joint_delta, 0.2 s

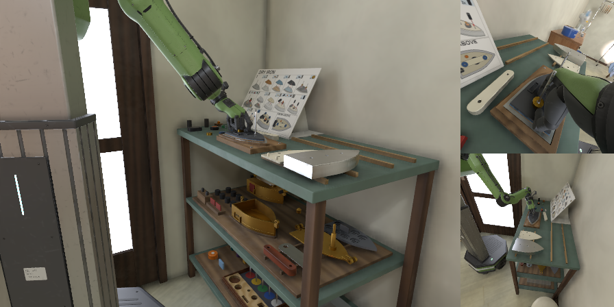R joints -2 37 94 -111 141, 338 -504 835, 17 -24 -96, -77 -64 2, 16, tips 9 25 106, 18 68 109, 7 43 66, -10 41 58. Torso joints 761. Base. Camera -768 -403 1050, 96 -5 -26, -5 -100 -1

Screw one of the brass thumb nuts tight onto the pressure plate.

R500500500500500502t502498501i500501499m500500502r500500502 B500500500
